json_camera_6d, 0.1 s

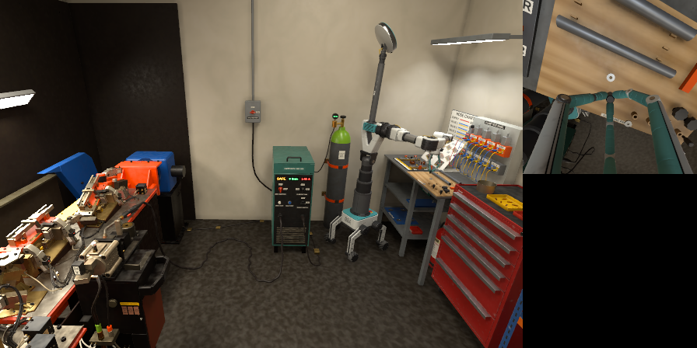R 1442 -33 2533, 0 93 36, -12 36 -93, 12, tips 0 -12 199, 11 6 199, -11 7 199. Base. Camera 1830, 0 -93 -36
{"arm": {"position": [1.442, -0.033, 2.533], "rotation": [0.992, 0.048, -0.115, -0.124, 0.357, -0.926], "gripper": 0.012, "thumb": [0.000, -0.012, 0.199], "index": [0.011, 0.006, 0.199], "middle": [-0.011, 0.007, 0.199]}, "base": [0.000, 0.000, 0.000]}

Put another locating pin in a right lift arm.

{"arm": {"position": [1.465, -0.059, 2.600], "rotation": [0.995, 0.040, -0.090, -0.098, 0.367, -0.925], "gripper": 0.000, "thumb": [0.000, -0.003, 0.196], "index": [-0.001, -0.001, 0.194], "middle": [0.001, 0.001, 0.194]}, "base": [0.000, 0.000, 0.000]}
